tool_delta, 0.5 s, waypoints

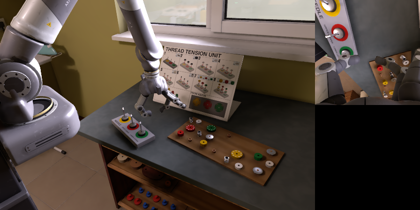R -57 555 860, -1 100 0, 90 0 43, 38, tips 0 -32 157, 30 125 157, 0 30 160, -30 123 159. Camera 1406, -5 51 86, 100 9 0

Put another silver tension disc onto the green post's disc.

R357624526499500523501t500500500i500500500m500500500r500503498
